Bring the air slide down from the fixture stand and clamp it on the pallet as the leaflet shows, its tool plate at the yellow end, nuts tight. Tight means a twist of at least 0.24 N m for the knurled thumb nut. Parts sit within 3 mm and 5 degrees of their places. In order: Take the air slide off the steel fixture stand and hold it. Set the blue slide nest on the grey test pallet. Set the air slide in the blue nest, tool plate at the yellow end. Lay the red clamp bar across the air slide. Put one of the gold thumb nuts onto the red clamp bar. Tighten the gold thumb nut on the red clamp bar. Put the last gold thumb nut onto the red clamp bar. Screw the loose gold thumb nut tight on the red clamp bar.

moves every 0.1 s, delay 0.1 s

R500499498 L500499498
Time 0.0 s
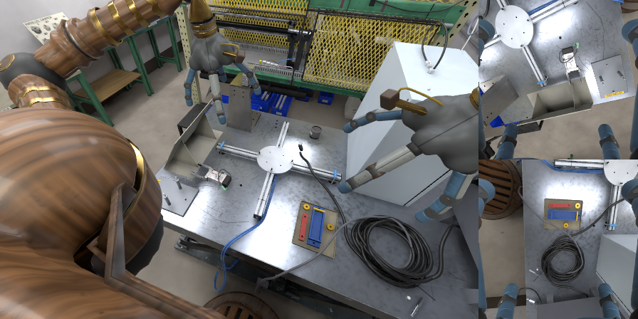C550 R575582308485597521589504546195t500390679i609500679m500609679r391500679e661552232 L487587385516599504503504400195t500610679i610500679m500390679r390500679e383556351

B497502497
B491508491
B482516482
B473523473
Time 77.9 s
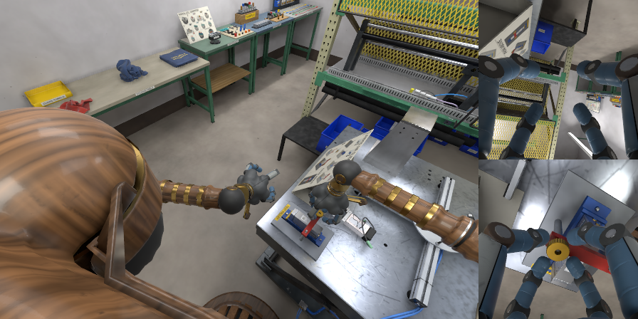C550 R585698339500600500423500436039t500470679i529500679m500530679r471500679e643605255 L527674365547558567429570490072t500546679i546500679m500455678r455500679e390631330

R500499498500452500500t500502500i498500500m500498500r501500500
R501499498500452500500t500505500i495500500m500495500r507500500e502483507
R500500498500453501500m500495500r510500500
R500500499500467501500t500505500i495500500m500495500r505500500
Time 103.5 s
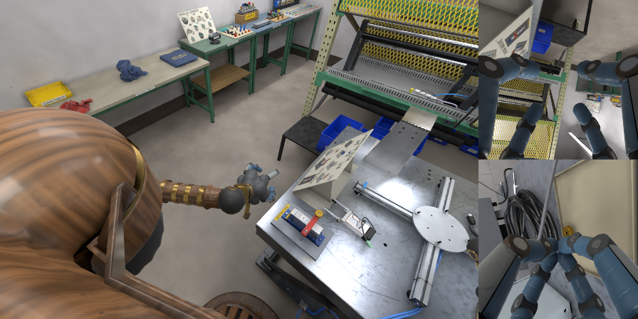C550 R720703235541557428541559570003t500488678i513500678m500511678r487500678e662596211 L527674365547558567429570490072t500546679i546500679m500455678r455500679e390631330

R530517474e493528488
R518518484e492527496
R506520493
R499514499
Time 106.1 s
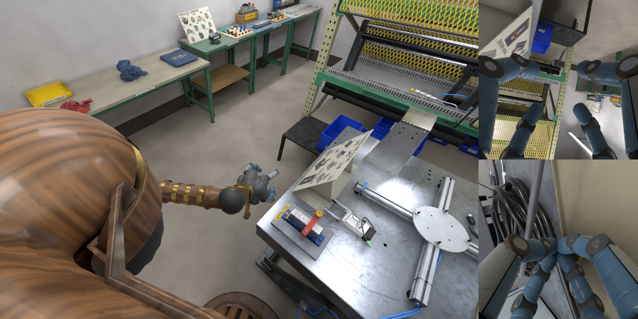C550 R735721221542556429541559570003t500488678i512499677m499511677r487500678e655615208 L527674365547558567429570490072t500546679i546500679m500455678r455500679e390631330

R492501512
R490501515
R490501516t500502499i500502500
R490501517
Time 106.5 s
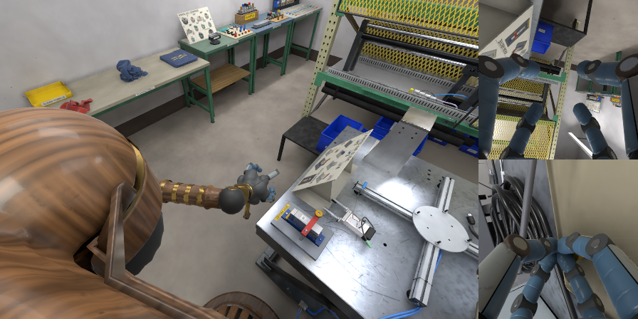C550 R732721226542556429541559570003t500488678i512498677m499510677r487499678e655616212 L527674365547558567429570490072t500546679i546500679m500455678r455500679e390631330

R490501516
R491501513
R493501510
Rt500501499i500503500
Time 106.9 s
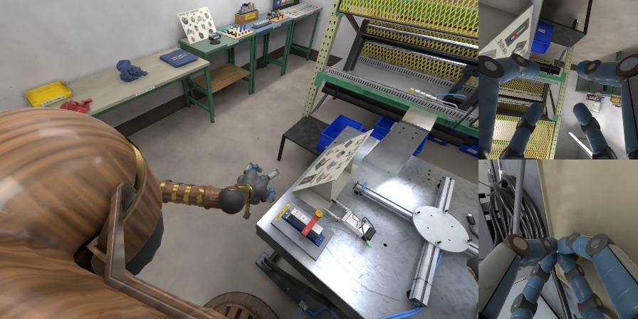C550 R729721232543556429541559570003t500488678i512498677m499510677r487499678e654617215 L527674365547558567429570490072t500546679i546500679m500455678r455500679e390631330

R497501502
hold
hold
hold
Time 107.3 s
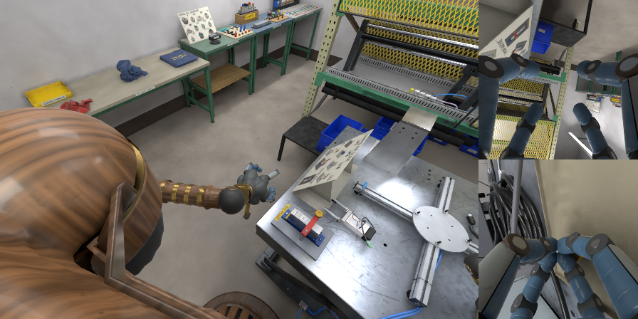C550 R728721233543556429541559570003t500487678i512498677m499510677r487499678e654617215 L527674365547558567429570490072t500546679i546500679m500455678r455500679e390631330

R499493500503496502500
R499486500505490504500i501503500r502500499e515477470
R499484498508484506500t500497500i504502500m500503500r498500500e518469455
R498488497510479509500t500488501i512501501m500512501r489500501
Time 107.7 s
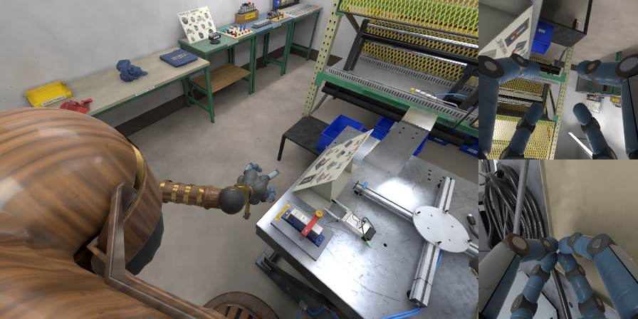C550 R728717234549562439527555579005t500487678i514500677m500512678r487500678e658608202 L527674365547558567429570490072t500546679i546500679m500455678r455500679e390631330

R498490496511475512500t500487499i517501501m500518501r484501501
R499492496512471514500t500486500
R499493497511469516500r491500501e502466443
R499494497509468518500e499466451
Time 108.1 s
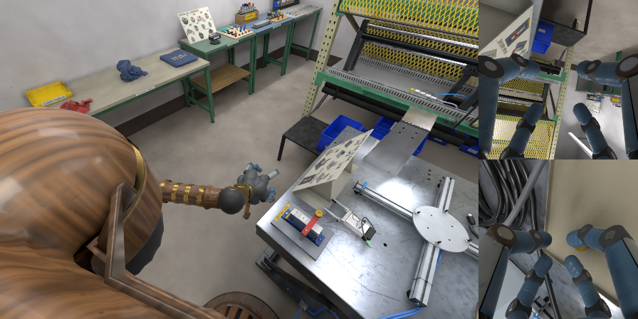C550 R728715234553580472482543588037t500471678i529501678m500528678r472500679e661594177 L527674365547558567429570490072t500546679i546500679m500455678r455500679e390631331

R499495497507469518500i501499501e499468465
R500496498505473517500t500500501e502468483
R500497499503476516500i499499500e503475495
R500497499502478515500
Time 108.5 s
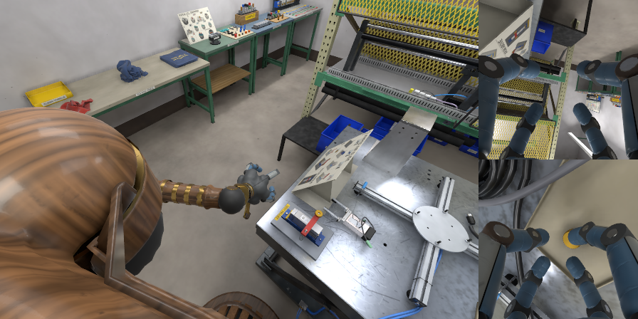C550 R728715234538593496439528574040t500470679i531500679m500530679r471500679e662582168 L527674366547558567429570490072t500546679i546500679m500455678r455500679e390631331

R501497498500479513500
R501497499499480512500
R500497500499480513500
R500498500497479513500
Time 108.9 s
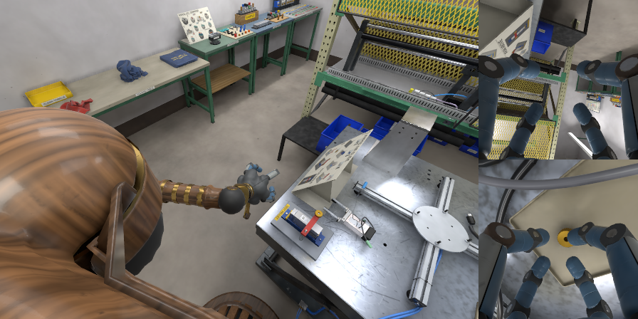C550 R728715234519598504415514551040t500470679i530500679m500530679r471500679e662581168 L527674365547558567429570490072t500546679i546500679m500455678r455500679e390631331

R501499501496478513500e497528509
R500498501496481511500
R498499499496485508500
R499498500497490504500
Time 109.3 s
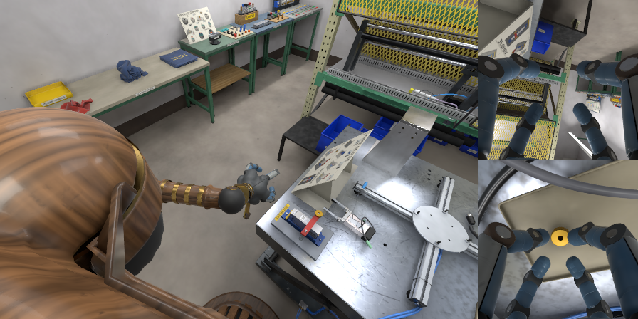C550 R728715234502600501403501524040t500470679i530500679m500530679r471500679e661589173 L527674365547558567429570490072t500546679i546500679m500455678r455500679e390631331

hold
hold
R498511500
R498522500
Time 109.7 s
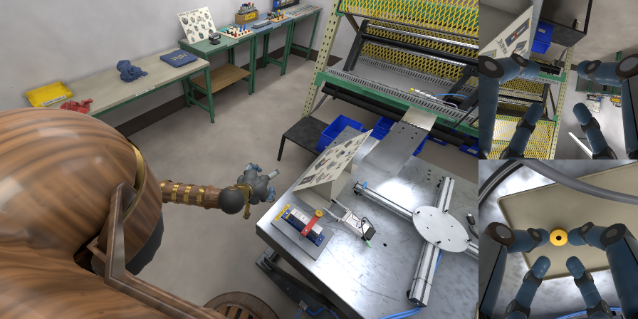C550 R728716234500600500402500521040t500470679i530500679m500530679r471500679e662591175 L527674365547558567429570490072t500546679i546500679m500455678r455500679e390631331

R498525500
R499519500t500503500i497500500m500498500r503500500
R498511500t500509500i492500500m500492500r509500500
R498504500t500504500i497500500m500497500r503500500
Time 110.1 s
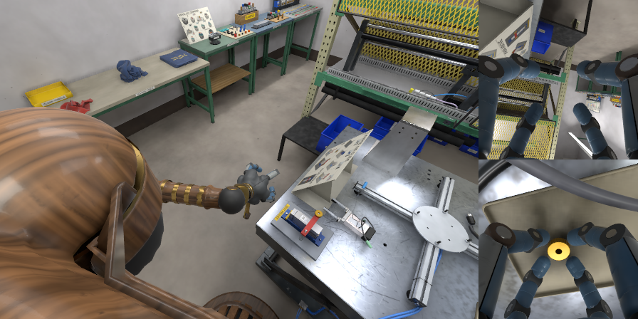C550 R727726234500600500402500521035t500473679i527500679m500528679r473500679e660598178 L527674365547558567429570490072t500546679i546500679m500455678r455500679e390631330

Rt500505497i493500497m500493497r507500496
Rt500509495i487500494m500487494r514500493
Rt500513494i482500491m500482491r519500491
hold
